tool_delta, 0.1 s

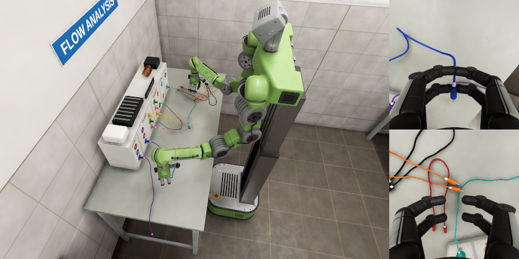R 4 1184 1359, 0 100 0, -42 0 -91, 26, tips 19 -21 131, 18 21 131, -18 22 131, -18 -22 130. L -165 1184 587, 0 100 -1, 19 0 -98, 0, tips 18 5 130, 18 -4 131, -18 -11 129, -18 11 129. Base. Camera 1284, 0 78 63, 100 0 0

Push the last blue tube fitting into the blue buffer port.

R499500500500500500499t500499500i500500500m500500500r500499501 L500500500t500475477i500537458m500536466r500465466 B504501500
